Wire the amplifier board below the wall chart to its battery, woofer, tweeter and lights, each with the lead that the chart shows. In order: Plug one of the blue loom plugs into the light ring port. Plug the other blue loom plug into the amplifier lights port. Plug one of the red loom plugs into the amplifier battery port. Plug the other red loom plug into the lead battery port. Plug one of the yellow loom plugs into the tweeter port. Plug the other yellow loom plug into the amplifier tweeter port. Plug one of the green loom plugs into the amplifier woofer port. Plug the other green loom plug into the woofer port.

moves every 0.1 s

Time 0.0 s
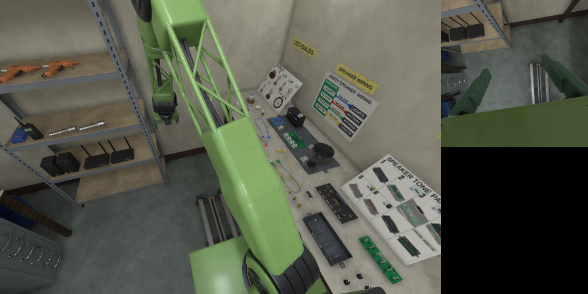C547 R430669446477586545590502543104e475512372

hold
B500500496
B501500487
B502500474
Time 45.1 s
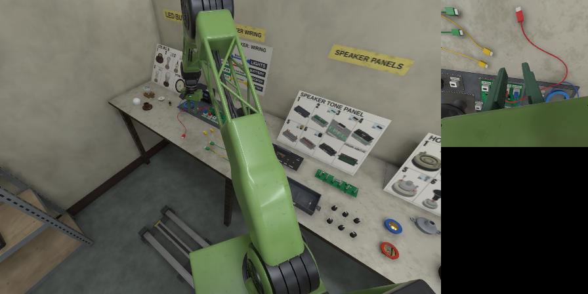C547 R463670470496598482403501526029e496529400

R484505485483493504500
R485507486483492504500
R485509486483492503500
R486510487483492502500
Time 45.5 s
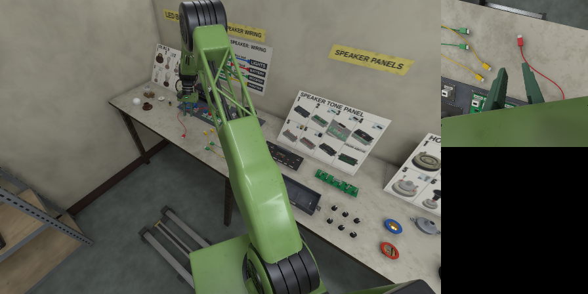C547 R457673464495590457401501514029e492540407

R487512487484492502500
R488514488484493502500
R490515490484493501500
R491518491486494501500
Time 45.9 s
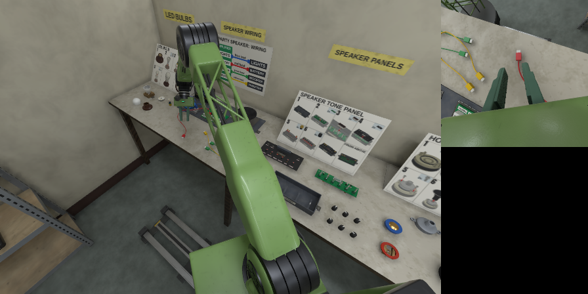C547 R452678460498579439400501504029e486556414

R491520491490496500500
R493516493495498500500
R495511496
R499505498
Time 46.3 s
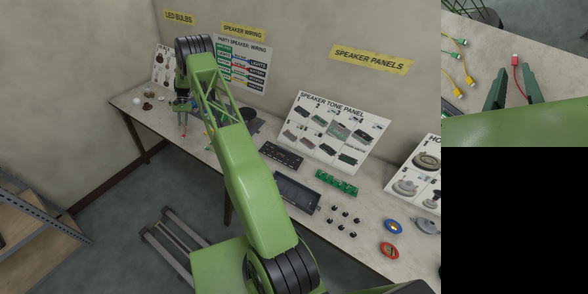C547 R449685457500573432400500500029e483565418

hold
R500500500
hold
hold
R500503495497503500500
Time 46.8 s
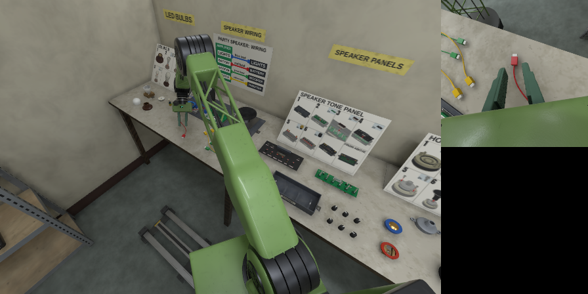C547 R449685456500573432400500500029e483565418

R500506490495506500500
R500509489493509501500
R500508488491511501500
R500510489491511501500
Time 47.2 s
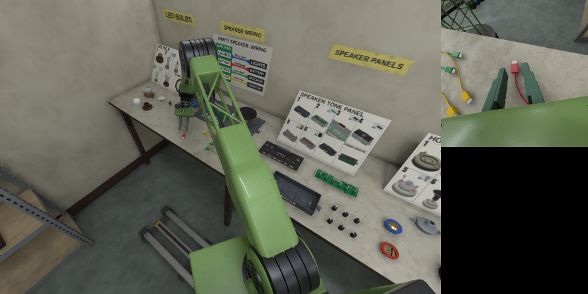C547 R449689451489564424401501515029e485568420

R499511489492511502500
R499512490493508502500
R500512492496505501500
R499510494
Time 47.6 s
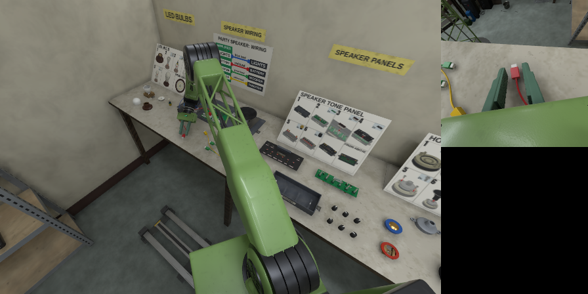C547 R448694447480558421403500525029e488573423

R500506497
R500504499
hold
hold
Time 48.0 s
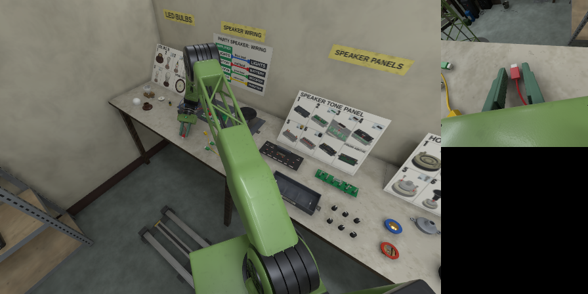C547 R448696446479558421403500525029e488573423

R500500500499500500471
hold
hold
hold
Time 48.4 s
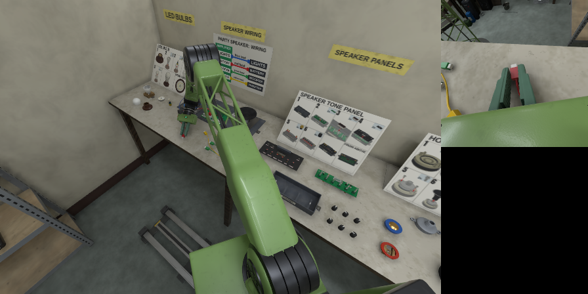C547 R448695446479557420403500525015e488574424

hold
hold
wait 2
R500490501
R500478502501500500500
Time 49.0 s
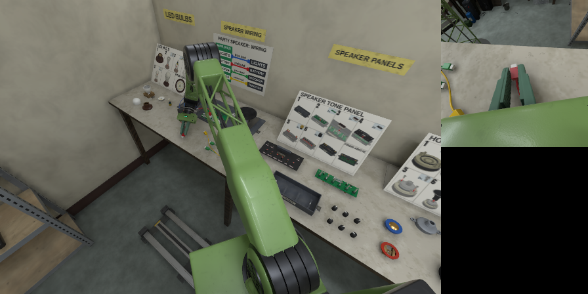C547 R448693446479557421403500525015e488573423

R502467505504501499500
R504462510507502498500
R505462516512503497500
R506465520516504495500
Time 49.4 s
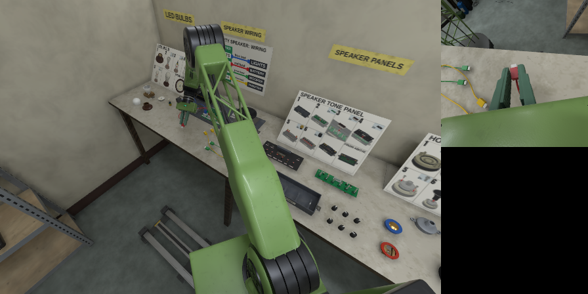C547 R450678451479566428404500528015e491557417

R508468523517505494500
R509471527517505495500
R510475531517505494500
R511478532518505493500
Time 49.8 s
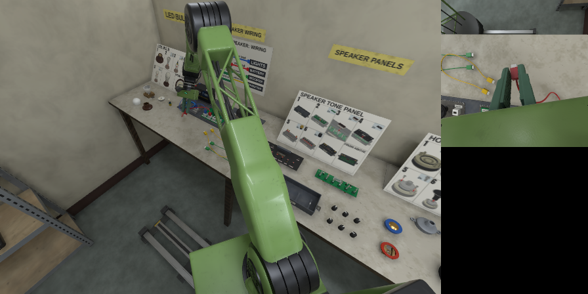C547 R454664465481586452407500537015e496541409

R511481534518504493500
R512483535517504493500
R513486537517505493500
R513488538517505492500
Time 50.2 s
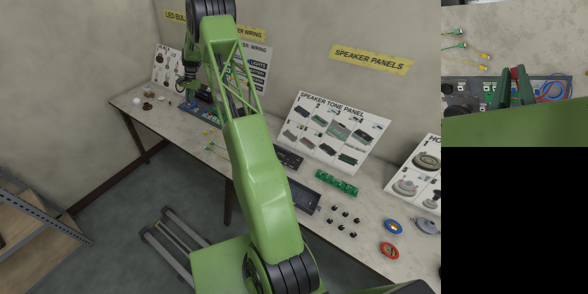C547 R460657481489597477410500543015e498533404

R513490538517504491500
R513493539517504491500
R514494540517504491500
R514496540517505491500
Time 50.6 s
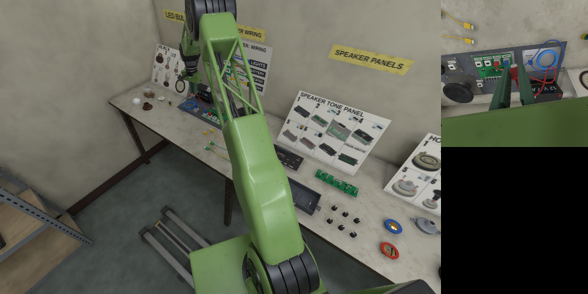C547 R466653498501600502413500549015e498531402

R514498540517505491500
R515500540516504490500
R515502539516504490500
R515504539516505489500
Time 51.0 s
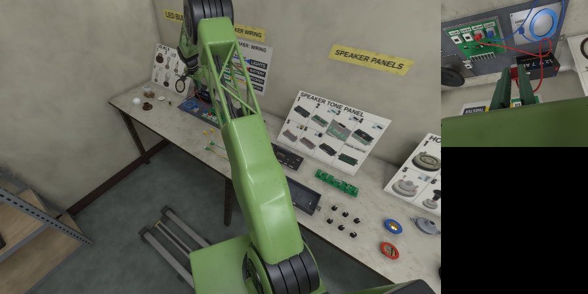C547 R472653513514596522416500554015e497535404

R516505539516505489500
R517510540516504489500
R519513541514504490500
R520517541511503492500
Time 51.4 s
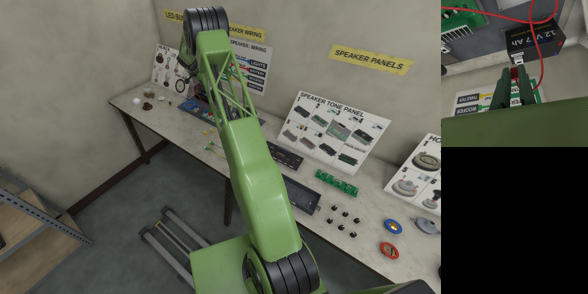C547 R481657534532585542420499561015e494545410

R519518534506502495500
R516516524
R510510515501500499500
R506506509
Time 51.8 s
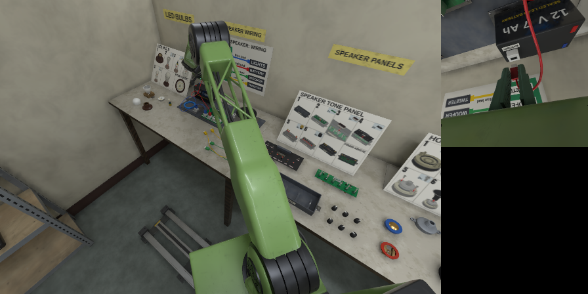C547 R486662543535582545421500562015e496555417

R502503503
hold
hold
hold
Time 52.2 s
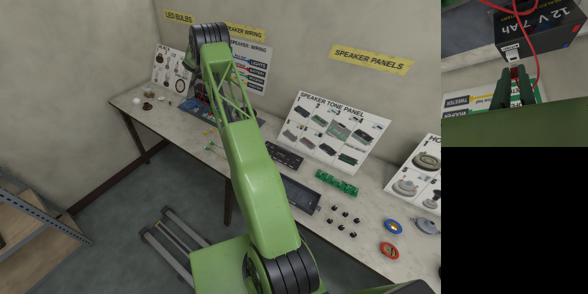C547 R487663544535582545421500562015e496556418

hold
hold
hold
R500504500498500502500
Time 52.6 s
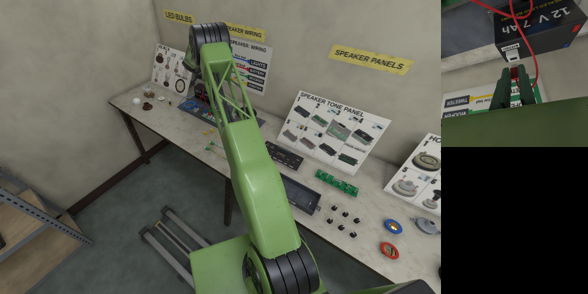C547 R487663544535582545421500561015e496556418

R500508500497499503500
R500508501
R500505500
R500506500
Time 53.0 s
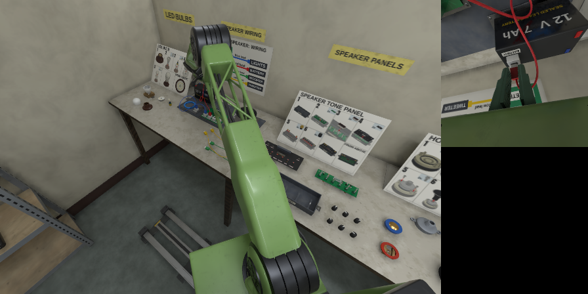C547 R487666544532584543421499561015e497558419

R500508500
R500509500
R500511500
R500513500
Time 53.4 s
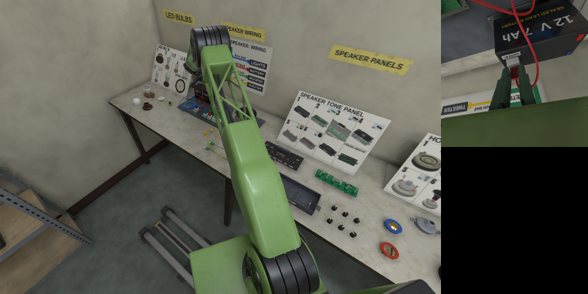C547 R487668544533584544421499561015e496559420

R501512500
hold
R501508500
R501504500
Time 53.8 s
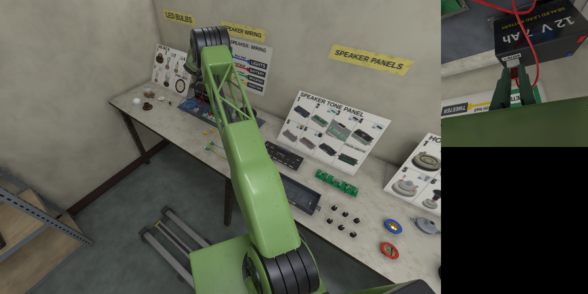C547 R487668544533583544421499561015e496559420

R501499500
R501498500
R501498500499501500500
hold
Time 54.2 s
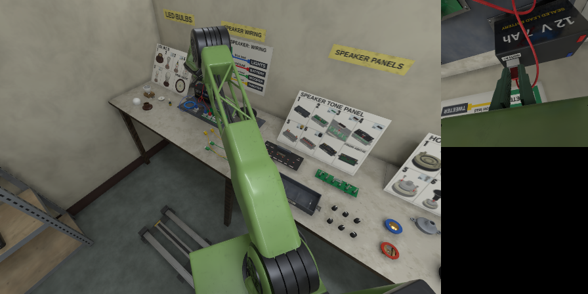C547 R487668544532585542421500561015e497559420

hold
R500498500501500500514
hold
hold
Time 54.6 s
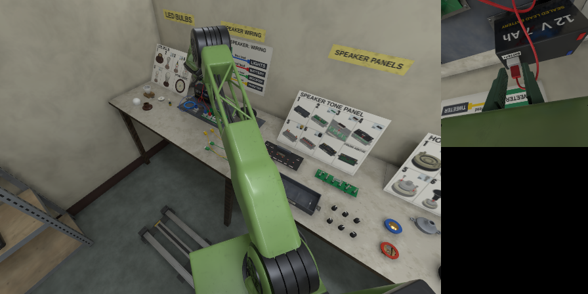C547 R487668544532584543421499561028e497559420

R500501500
R500499499
R498492495
R496483489
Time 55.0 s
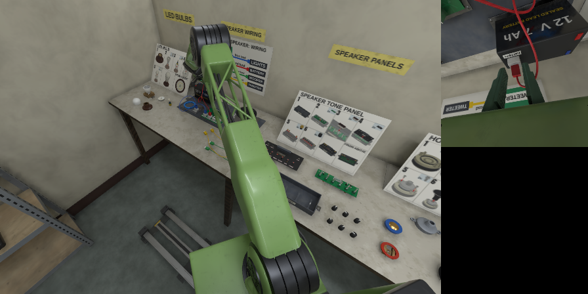C547 R486665542532584543421499561029e497558419

R497476478498501501500
R498474469496502503500
R500479465492505506500
R502486464489508509500
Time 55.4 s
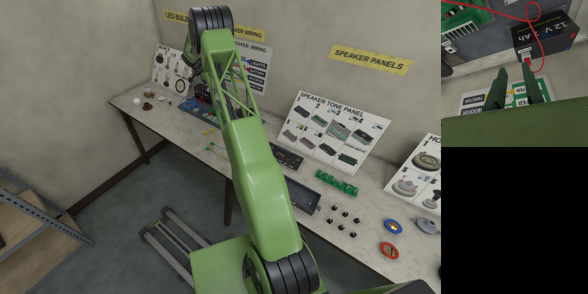C547 R486655529529589534424499566029e498544412

R504493465487508511500
R505495466487508512500
R505499466488509512500
R505501466488509513500
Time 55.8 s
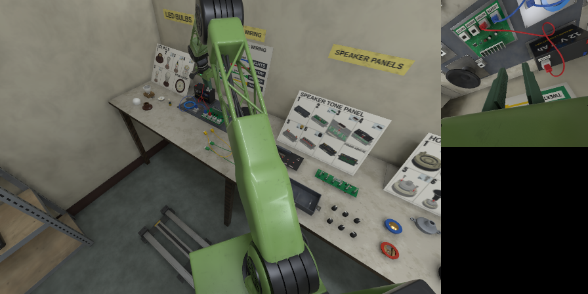C547 R488654513516598515434499575029e504536407

R506503467488509513500
R506505468489509513500
R505507467489509514500
R507508468490509515500
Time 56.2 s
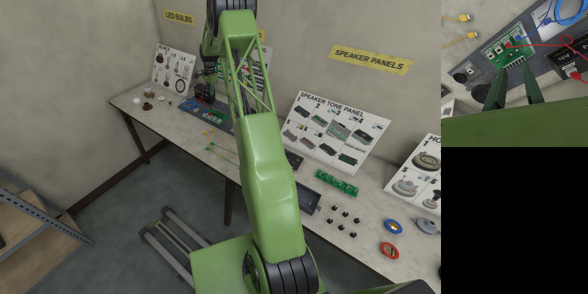C547 R490656501499600500443499582029e513530406

R507511469490508515500
R506512469491508515500
R505514471491509515500
R506515472492509515500
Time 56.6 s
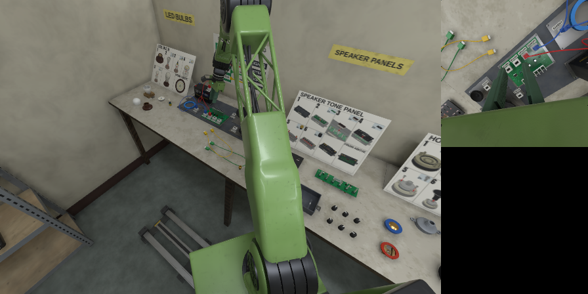C547 R493661487476597489455499589029e522527405

R506517473492509516500
R506518474493508516500
R506521476494508516500
R505522476494509516500
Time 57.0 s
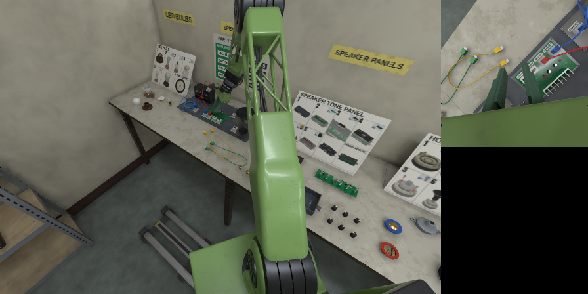C547 R495670474450585484468499595029e532529407

R505525478495509516500
R505527479496508515500
R504527482497505510500
R503524486498502505500
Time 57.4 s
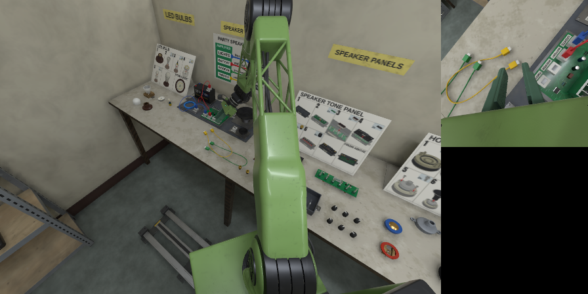C547 R497681465434574485478500598029e540536413

R502517491499501502500
R502510495
R500504498
hold
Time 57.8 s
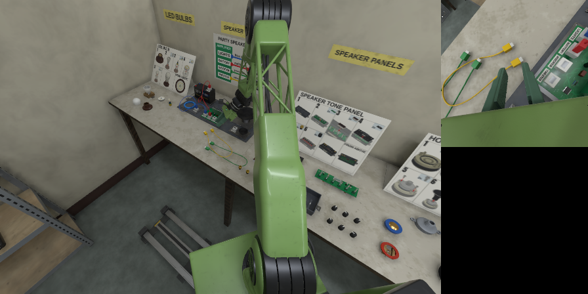C547 R498685463433573485479500598029e541539415

R500500500
hold
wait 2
R499499499500503500500
R499497498500507500500
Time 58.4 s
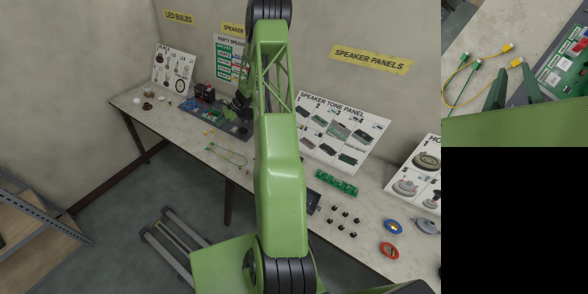C547 R497685463433573487481500598029e541538415

R499497498500510500500
R499498498500513500500
R499498498500516500500
R499497498500517500500
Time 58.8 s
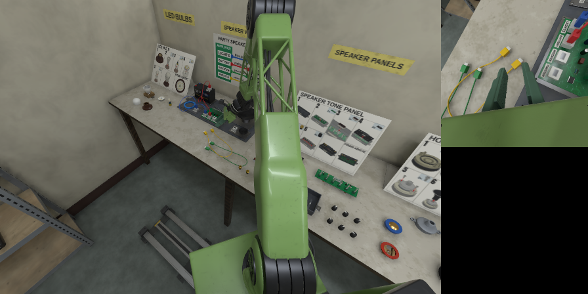C547 R497684462432573500500500600029e541534412

R499497498500517500500
R499499498500517500500
R499499498500517500500
R499499498500517500500
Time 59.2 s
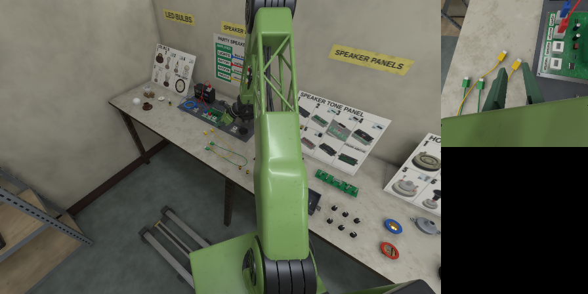C547 R496683461434573520530500596029e539529408

R499499497501517500500
R499500497500517500500
R499501498500516500500
R499501498500516500500
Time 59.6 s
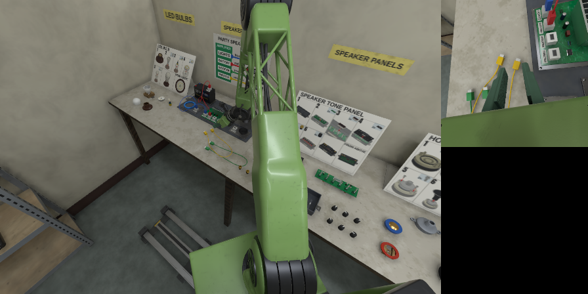C547 R496683460440573534550500586029e536526406

R500501498500517500500
R500501497500517500500
R499502497500517499500
R500502498500516499500
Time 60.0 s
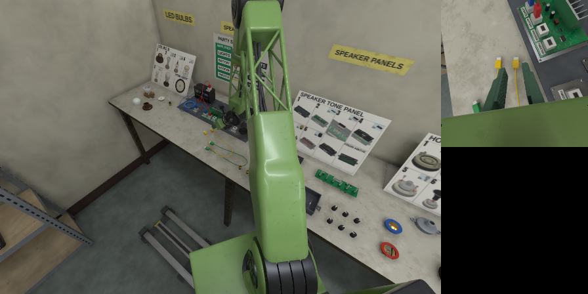C547 R496684459453573550573500568029e529525404

R500502498500513500500
R500502499500510500500
R499503498500507500500
R499502498
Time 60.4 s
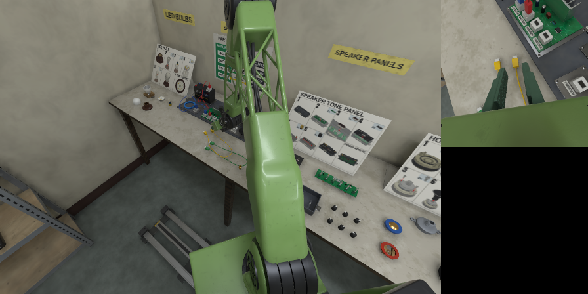C547 R496685458460573556582501558029e524525403

R500501499
hold
hold
R500500500500501500500
hold
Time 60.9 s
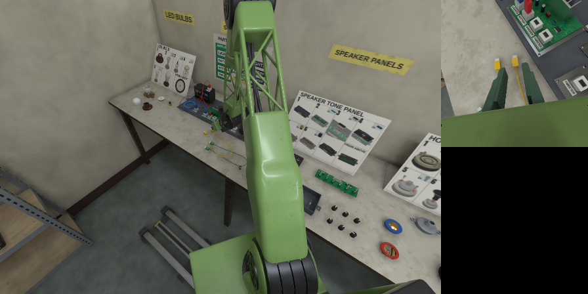C547 R496685458460573556582501557029e524525403

hold
R496505505503500502500
R492510510507500504500
R491514514509500506500
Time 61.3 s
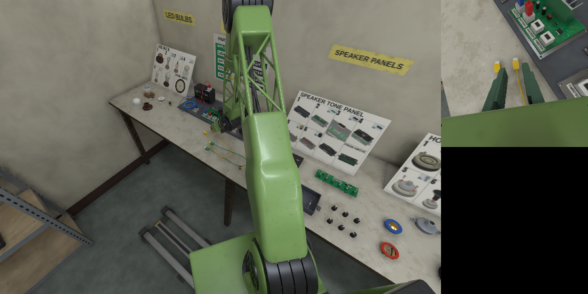C547 R494687460458569560582500557029e523529406

R491515513510499506500
R493516511508500505500
R495514508505500504500
R497510505503500502500
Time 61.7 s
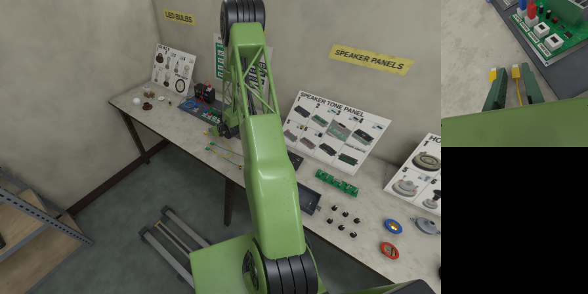C547 R491694465453558566582500557029e522541415

R499508503
R499504501
hold
R500500500500500500471
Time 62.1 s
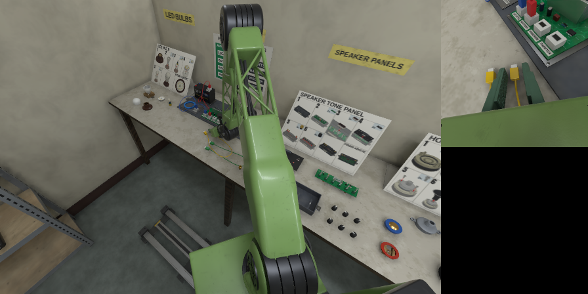C547 R490696466453557567582500557029e521544417

R500500500
hold
hold
hold
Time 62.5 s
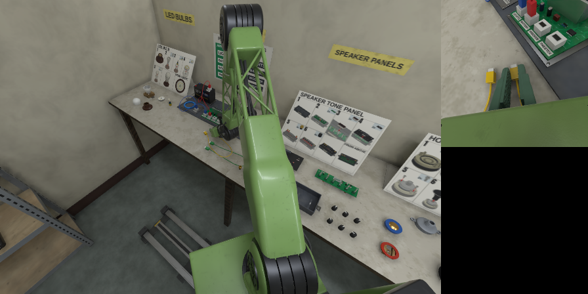C547 R490696466453557567582500557015e521544417

hold
R500491499499499499500
R501483499498497499500
R502482498496493497500
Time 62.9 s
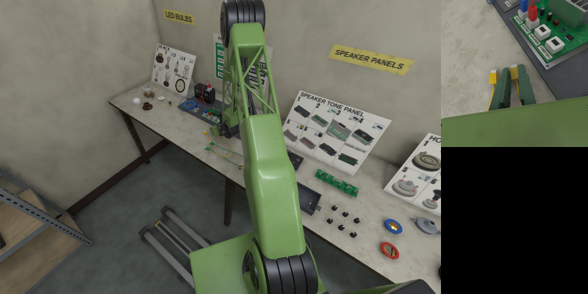C547 R490693466453558566581500558015e522539414

R502487498493489495500
R501487497492487493500
R503488497491486492500
R504491497492486491500
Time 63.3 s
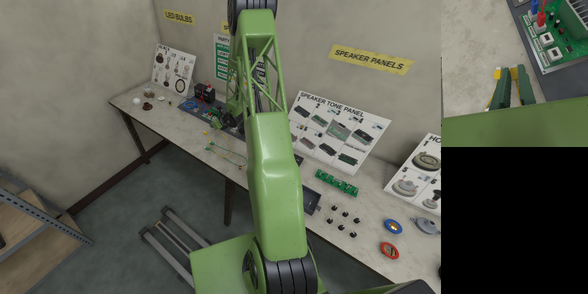C547 R491686465448570549568500573015e527529407

R505491497493487491500
R504492497493488491500
R504492497494488492500
R505493497495489492500
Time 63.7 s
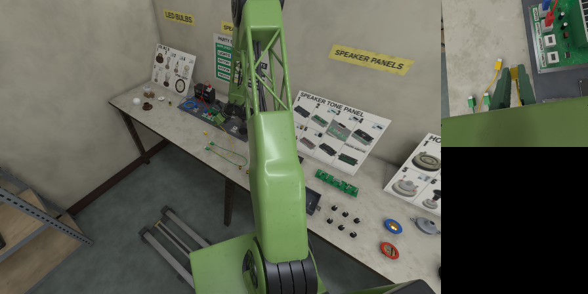C547 R493682463450581531553499585015e529523402

R505494497495490492500
R505494496496490492500
R506494496496489492500
R506495496496489492500
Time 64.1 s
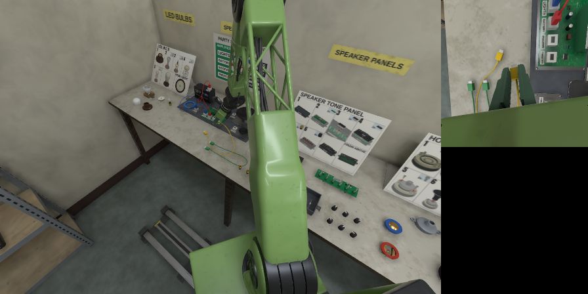C547 R496679462457588519539499592015e529520400

R507496496496489491500
R508495496497488490500
R509495496498487490500
R510496496498487489500
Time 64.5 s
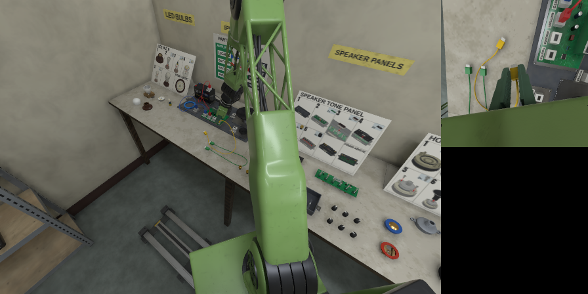C547 R499678460466594509523499597015e527518398

R511496495498487488500
R511497495499486488500
R511498496499486488500
R512499496500486488500
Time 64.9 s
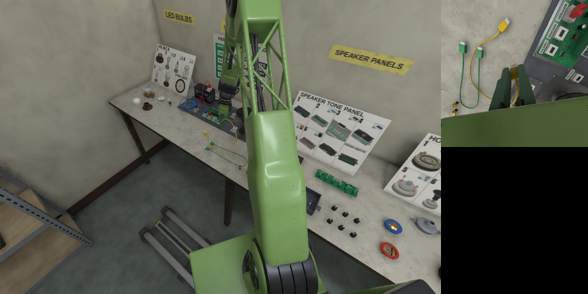C547 R504676458484599501500499600015e524516396

R513499496501486488500
R513500496501486488500
R512501497501486488500
R512502497502487488500
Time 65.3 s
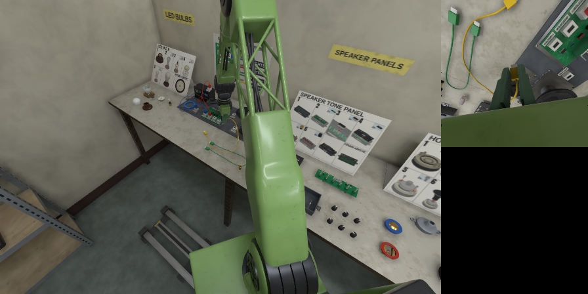C547 R510676457501600501478500598015e521516394

R513503498504487488500
R513503499504486488500
R512504500504486489500
R511505500505487490500
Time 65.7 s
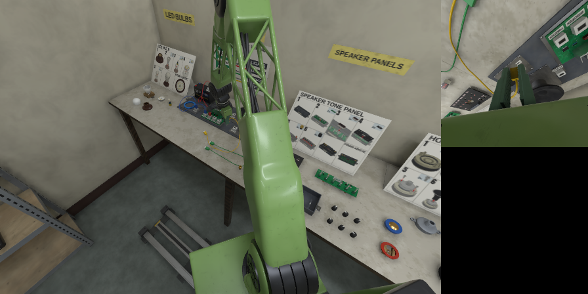C547 R516677456518598508458500591015e517516394

R510505501505488490500
R510505501505488491500
R509505503505489492500
R508504503506489492500
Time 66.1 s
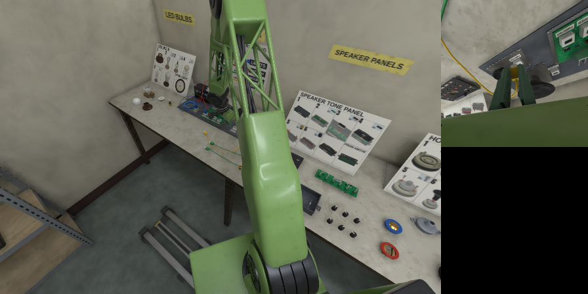C547 R520679457527594519444500583015e514517394

R507504504506489492500
R507505503506490493500
R507505504506490494500
R507505505506490494500
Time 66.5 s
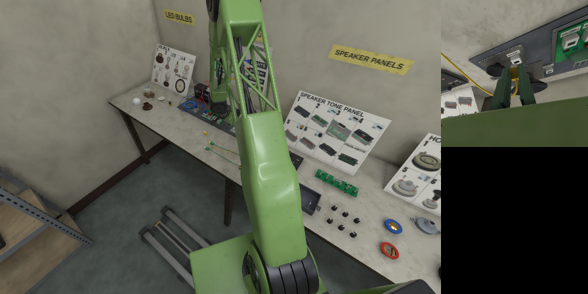C547 R523682458533588533430500571015e513519396

R507506507506490494500
R508508509506491495500
R509509512505493496500
R509508511503496498500
